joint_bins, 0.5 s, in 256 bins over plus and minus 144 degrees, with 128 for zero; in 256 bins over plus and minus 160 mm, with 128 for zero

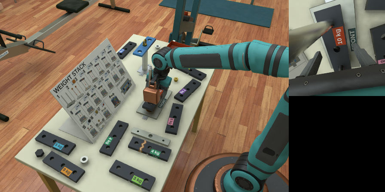R joints -31 -6 121 3 56 -104, 514 285 67, 10 11 -99, -71 -69 -15, 78. Base. Camera -282 629 914, 67 -24 -71, -34 -94 0

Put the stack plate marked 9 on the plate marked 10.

128 126 118 128 140 129 182 128 128 128
